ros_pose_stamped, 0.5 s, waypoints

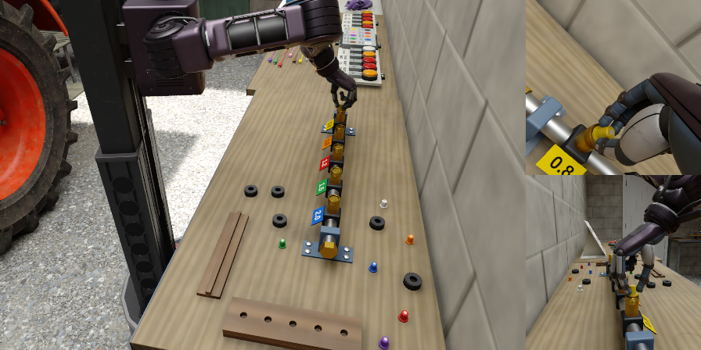R 517 40 965, 0 0 -100, 98 -21 0, 10, tips 13 28 104, 20 50 106, 6 50 106, -9 34 55, -18 33 50. Base. Camera 189 -998 1495, 7 80 -60, 100 -9 0
pose: {position: {x: 0.5175, y: 0.0395, z: 0.9652}, orientation: {x: -0.779, y: -0.628, z: 0.001, w: 0.001}}
gripper: {position: 0.0097}
thumb: {thumb_x: 0.0128, thumb_y: 0.0275, thumb_z: 0.1044}
index: {index_x: 0.0201, index_y: 0.0499, index_z: 0.1056}
middle: {middle_x: 0.0058, middle_y: 0.0497, middle_z: 0.1056}
ring: {ring_x: -0.0086, ring_y: 0.0336, ring_z: 0.0555}
little: {little_x: -0.0176, little_y: 0.0327, little_z: 0.0499}
base: {forward: 0.0000, left: 0.0000, turn_left: 0.000}

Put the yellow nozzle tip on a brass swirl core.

pose: {position: {x: 0.5175, y: 0.0395, z: 0.9652}, orientation: {x: -0.779, y: -0.627, z: 0.001, w: 0.001}}
gripper: {position: 0.0000}
thumb: {thumb_x: 0.0132, thumb_y: 0.0350, thumb_z: 0.1028}
index: {index_x: 0.0194, index_y: 0.0453, index_z: 0.1041}
middle: {middle_x: 0.0049, middle_y: 0.0451, middle_z: 0.1041}
ring: {ring_x: -0.0086, ring_y: 0.0336, ring_z: 0.0525}
little: {little_x: -0.0176, little_y: 0.0327, little_z: 0.0479}
base: {forward: -0.0001, left: 0.0001, turn_left: 0.000}
